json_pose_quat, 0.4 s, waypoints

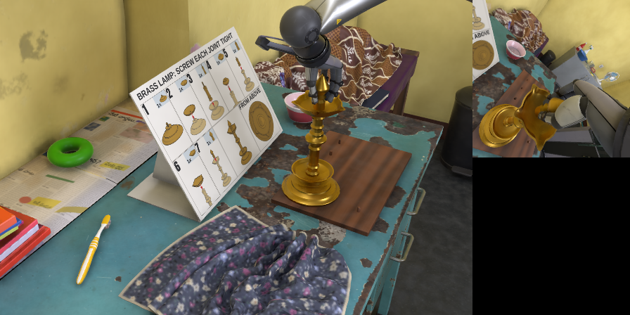R 490 -313 243, -2 -2 -100, -74 -67 3, 13, tips 12 24 104, 17 49 105, 3 51 105, -10 45 102. Base. Camera 750 629 734, -8 -83 -55, -100 9 1
{"arm": {"position": [0.490, -0.313, 0.243], "rotation": [0.014, 0.914, -0.406, -0.004], "gripper": 0.013, "thumb": [0.012, 0.024, 0.104], "index": [0.017, 0.049, 0.105], "middle": [0.003, 0.051, 0.105], "ring": [-0.010, 0.045, 0.102]}, "base": [0.000, 0.000, 0.000]}

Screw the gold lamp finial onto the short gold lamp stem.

{"arm": {"position": [0.486, -0.311, 0.244], "rotation": [0.010, 0.584, -0.811, -0.006], "gripper": 0.000, "thumb": [0.014, 0.043, 0.098], "index": [0.017, 0.039, 0.101], "middle": [0.004, 0.044, 0.102]}}
